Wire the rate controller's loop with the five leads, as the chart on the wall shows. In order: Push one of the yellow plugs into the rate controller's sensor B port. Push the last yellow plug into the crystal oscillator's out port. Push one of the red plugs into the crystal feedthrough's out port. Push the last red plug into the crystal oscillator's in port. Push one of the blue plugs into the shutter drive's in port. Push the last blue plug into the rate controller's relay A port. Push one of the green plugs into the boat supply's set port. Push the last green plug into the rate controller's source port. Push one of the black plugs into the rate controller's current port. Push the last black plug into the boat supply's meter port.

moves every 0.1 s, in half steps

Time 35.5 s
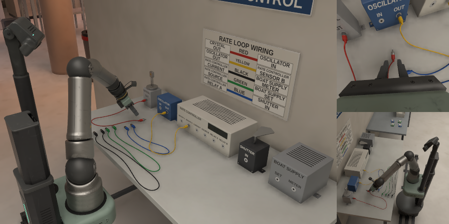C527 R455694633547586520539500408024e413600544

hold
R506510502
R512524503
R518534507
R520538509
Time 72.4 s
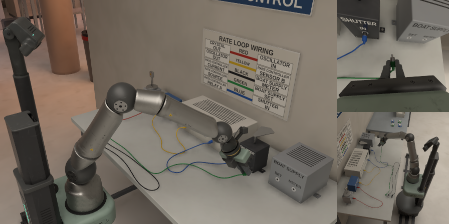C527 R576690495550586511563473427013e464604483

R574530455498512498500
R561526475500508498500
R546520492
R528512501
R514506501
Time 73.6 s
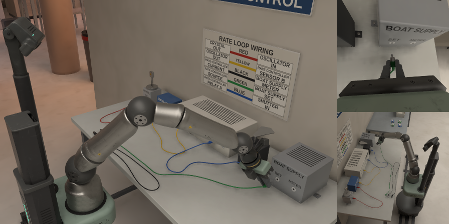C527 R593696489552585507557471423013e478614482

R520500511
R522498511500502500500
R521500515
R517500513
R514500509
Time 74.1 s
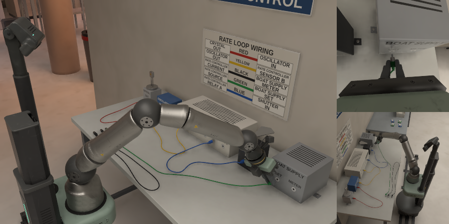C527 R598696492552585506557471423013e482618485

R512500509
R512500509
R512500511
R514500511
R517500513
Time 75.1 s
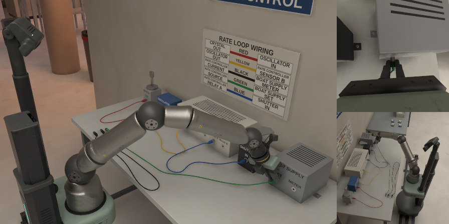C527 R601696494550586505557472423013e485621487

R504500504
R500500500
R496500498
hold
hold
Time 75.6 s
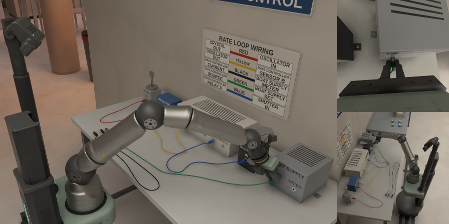C527 R601697494552585506557471423013e484620486

hold
R500500500500500500500
hold
hold
hold
R500500500500500500512
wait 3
R496494500
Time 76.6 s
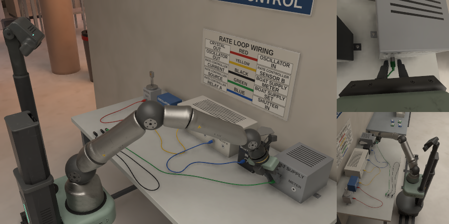C527 R601697494552585506557471423025e484620486

R486482497500500502500
R470466499500498502500
R452452506500496502500
R435452521500490502500
R418466542502482502500
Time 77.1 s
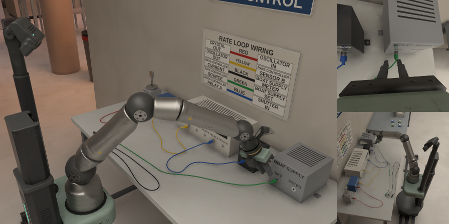C527 R593688495551586508559472424025e475611486

R406482558504476502500
R401494566504472504500
R401502568504472506500
R401502568504472506500
R403502568504470504500
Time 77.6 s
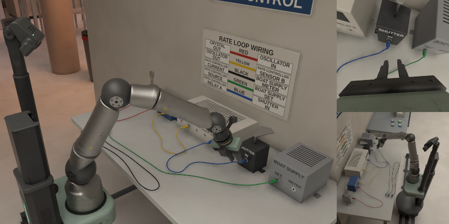C527 R567685512545587522576476440025e456599486

R403502570504470504500
R401502570502472506500
R399500570502472506500
R401500568504470506500
R401502566504470506500
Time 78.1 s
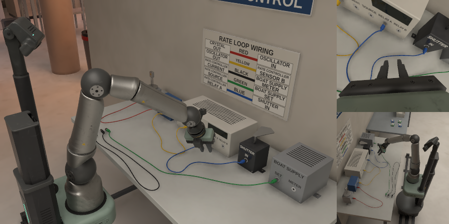C527 R536685533533587536591480465025e440592490

R401502568502470506500
R399500568502472506500
R399500568502472506500
R401500566500470506500
R401502566500470506500
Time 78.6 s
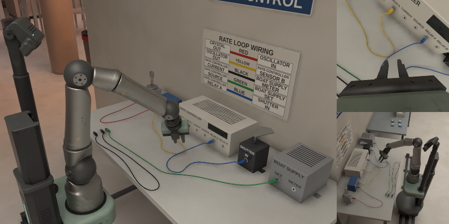C527 R508686551517588544598485491025e423589501

R399500566502472506500
R401500566502472506500e442502542
R401500564500472506500
R401502564500472506500
R399500564500470506500
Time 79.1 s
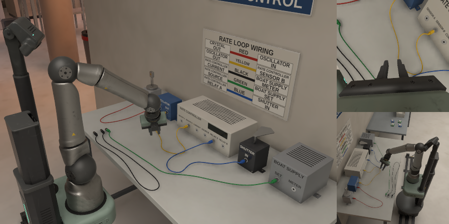C527 R483686568502588547598490515025e407590512

R401500564500470506500e460506512
R401500564500472506500e464506510
R401502564500472506500e474504503
R401502562498472506500e486502499
R401500562498472506500e498500496
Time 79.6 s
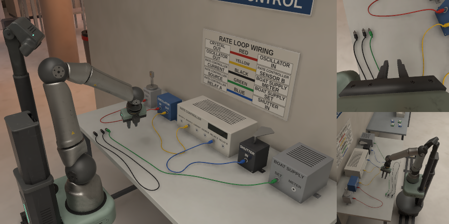C527 R452687587483588544590495544025e398591514

R401502562500470506500e512496495
R404506560500472504500
R414510554498476504500e538494502
R432518543498480504500e523500521
R457528530500488502500
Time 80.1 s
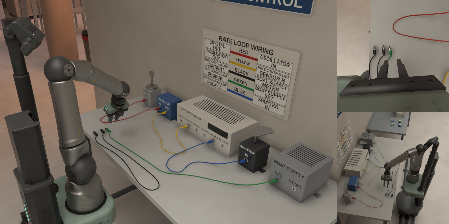C527 R427689602470588536576500564025e403591516

R477530517500494502500
R490522506
R500512500
hold
hold
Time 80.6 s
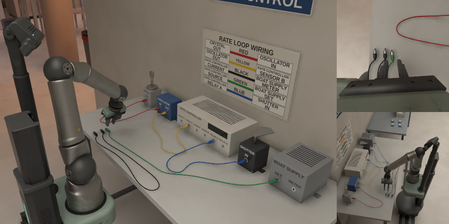C527 R424694604468588535575501566025e400592521

R500500500
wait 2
R496510504500498500495
R492524508
R487534513
R485538515
R487538515
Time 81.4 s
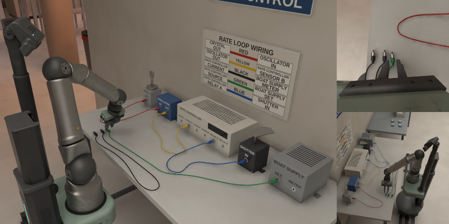C527 R421701607468588535574501567020e396595529

R491530512
R492520508
R494512504
hold
hold
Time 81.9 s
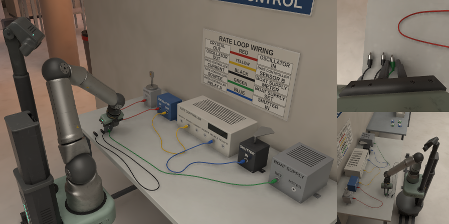C527 R420706609468588535574501567020e394598534

R500500500
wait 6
R500500500500500500480
hold
hold
hold
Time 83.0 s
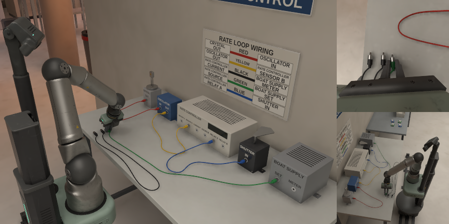C527 R420706609468588535574501567012e394598534

R500492500
R500476500
R502454500
R506432500500504500500
R524420501500512500500
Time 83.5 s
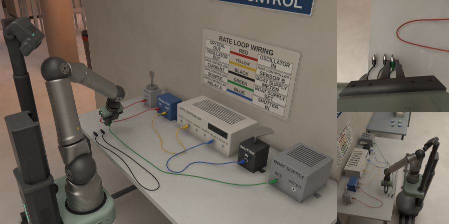C527 R421694609469588536576500565012e396594526

R550416504500522500500
R574424507500532500500
R592440506500540498500
R602452506500546498500
R606460502502548498500
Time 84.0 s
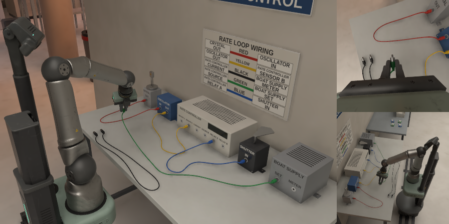C527 R444676610484588544594500534012e400592519

R610470495502548498500
R613478485500550498500e489512534
R611490473500552498500e490514540
R607502463500552498500e496512538
R606512455500550498500e504512538
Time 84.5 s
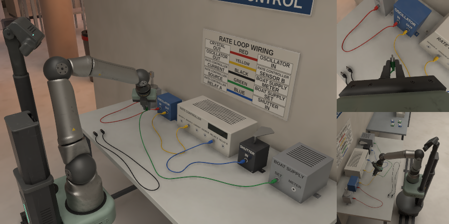C527 R472673605506588547600499491012e398594528

R600522448500548498500e508514540
R594528442500546498500e512514540
R589534438498546500500
R587538434498544500500
R585538432500542498500
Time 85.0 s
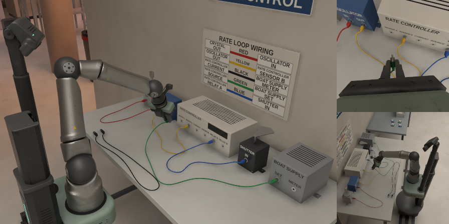C527 R501682587527588538584498445012e403598538

R583540434500542498500e534520549
R585542438498540498500e542528558
R584540446498534498500e552530554
R580536459500528500500
R569532475500520500500
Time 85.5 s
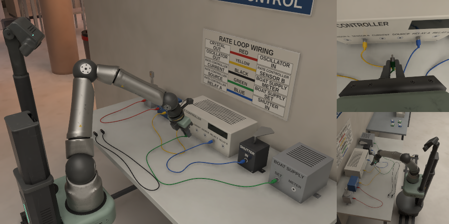C527 R524693572538588527562497421012e416605552

R554526490
R534518497500502498500
R518508501
R508502502
hold
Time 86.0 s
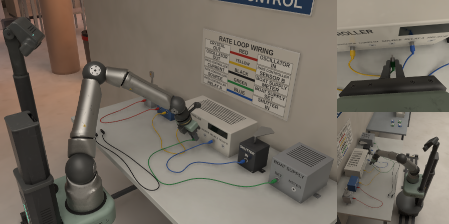C527 R531697572540588526560497420012e424609556

hold
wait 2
R506500504
R512500509498502500500
R519502513
R521502513
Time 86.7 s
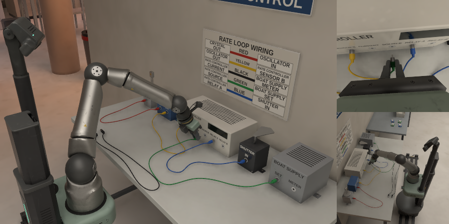C527 R533697574540588525559496420012e426611559

R520502511500500502500
R517500513
R514500511
R512498509
R512498509
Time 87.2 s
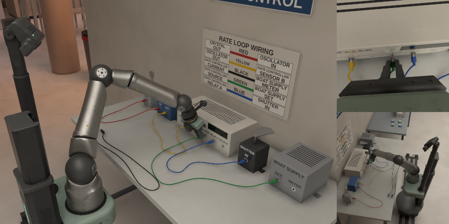C527 R538697576539589525559497419012e430614561

R514500511
R514500511
R517500513
R519500515
R517500513
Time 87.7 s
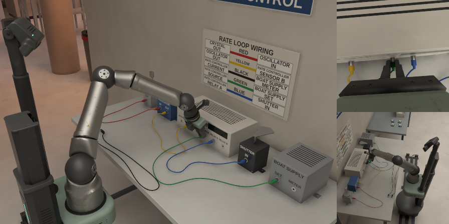C527 R540697578537590524559497420012e432616563

hold
hold
R510500510
R504500504
R500500502
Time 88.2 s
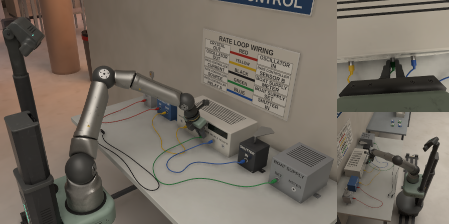C527 R540697578538589524560497420012e432615563

R496500498
R496500498502500498500
hold
hold
R500500500500500500500
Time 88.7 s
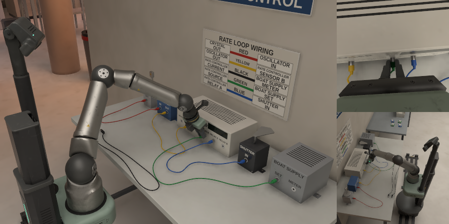C527 R540697578540588525559497420012e431614562

hold
hold
hold
R500500500500500500513
hold
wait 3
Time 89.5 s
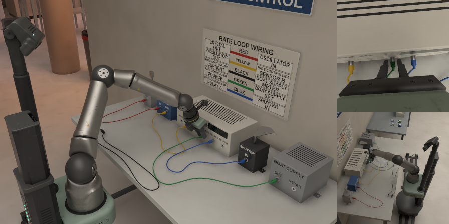C527 R540697578540588525559497420025e431615562

Re505488484
R500500500500500502500e511478472
R498494496e507480474
R488480495e487484487
R474464491500498500500
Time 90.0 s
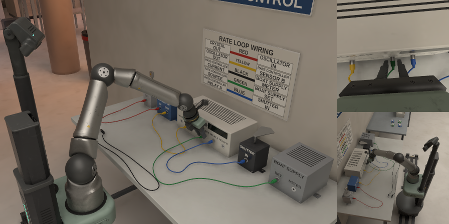C527 R538695577539589525559497420025e431610557

R452452492500490500500
R428450497500480500500
R400466512500468500500
R383486523500458500500
R377498529500454502500
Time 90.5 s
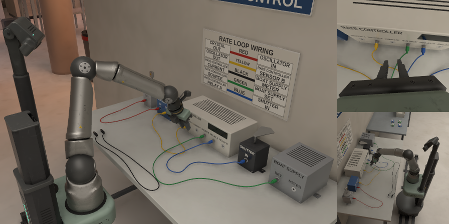C527 R516685579532588534577497436025e416598540

R379502531500454502500
R389502529500456502500
R397502524500458502500e485482429
R397504526500460502500e464494463
R389502529500458502500e449500484
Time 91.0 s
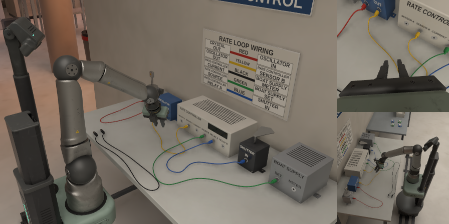C527 R485686586515588544596498472025e408591520

R383500529500454500500e449502484
R379502529500452502500e453502480
R373502529500452502500e457504482
R373502529500452502500e477498469
R375502527500452502500
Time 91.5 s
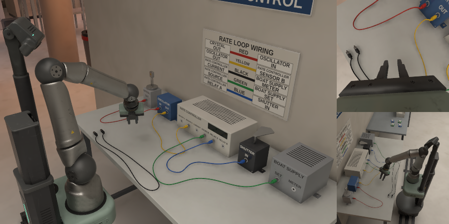C527 R455686593496588546599498512025e395592514

R375504525500450502500
R379506525500454502500
R391512523500458502500e514496489
R415522518500466502500e532494499
R444532512500478502500e538494508
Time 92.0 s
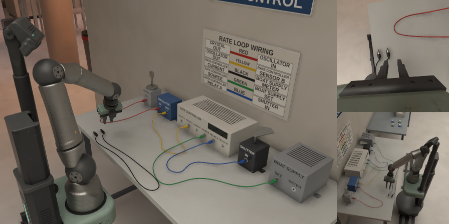C527 R421689600475588539583500555025e397591510

R470530507500488502500e531496513
R488520503e518498507
R498510500e510500504
Re504500500
hold
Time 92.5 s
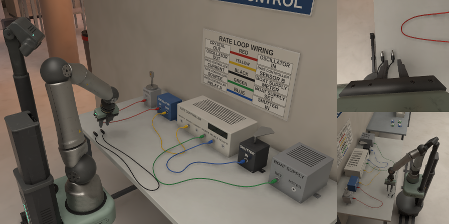C527 R417694601472588538580500559025e402590512

hold
R498512502
R496524506
R494534510500498500500
R491540512
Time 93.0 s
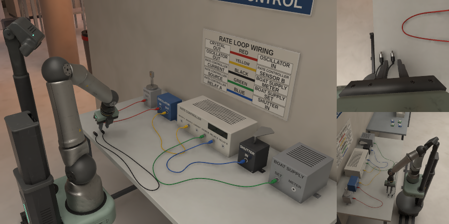C527 R416699602471588538580500560025e401591516

R491538512
R492530510
R494520506
R496512504
R498506502
